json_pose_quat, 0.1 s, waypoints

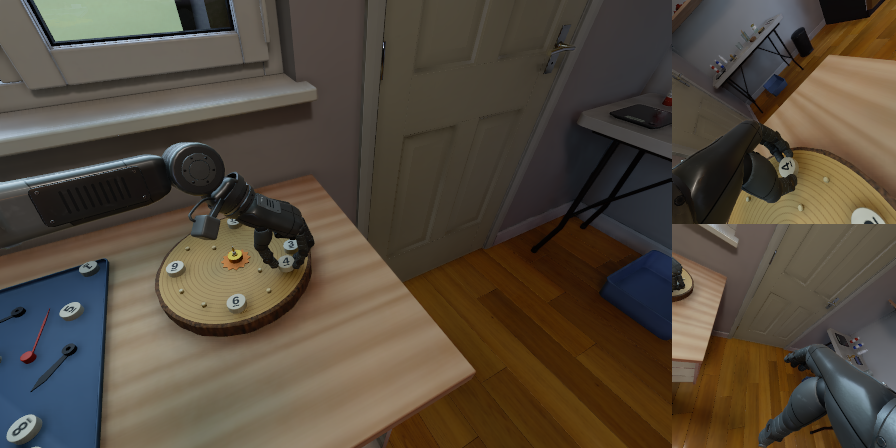R 300 -379 361, 1 0 -100, 100 0 1, 96, tips 15 -12 123, 21 106 124, 4 106 125, -13 107 122, -28 104 102. L 552 116 60, 0 1 -100, -28 96 1, 23, tips 14 -26 124, 24 -63 126, 6 -66 125, -10 -43 56, -22 -42 51. Base. Head 3 29. Camera 185 4 466, 76 5 -65, 5 -100 -1
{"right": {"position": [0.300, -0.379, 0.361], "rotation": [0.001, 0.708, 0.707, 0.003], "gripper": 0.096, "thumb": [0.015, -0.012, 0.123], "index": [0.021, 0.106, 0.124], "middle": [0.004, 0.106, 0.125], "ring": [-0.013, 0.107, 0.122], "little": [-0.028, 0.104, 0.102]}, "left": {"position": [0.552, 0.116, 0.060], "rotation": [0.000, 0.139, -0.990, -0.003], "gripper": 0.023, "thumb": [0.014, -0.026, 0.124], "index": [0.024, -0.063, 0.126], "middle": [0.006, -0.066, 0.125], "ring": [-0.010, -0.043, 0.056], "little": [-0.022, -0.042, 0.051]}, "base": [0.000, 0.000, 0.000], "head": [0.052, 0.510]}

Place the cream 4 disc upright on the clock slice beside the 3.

{"right": {"position": [0.300, -0.379, 0.362], "rotation": [0.000, 0.707, 0.707, -0.001]}, "left": {"gripper": 0.009, "thumb": [0.017, -0.040, 0.120], "index": [0.023, -0.054, 0.123], "middle": [0.006, -0.061, 0.123], "ring": [-0.010, -0.042, 0.056]}, "head": [0.067, 0.499]}
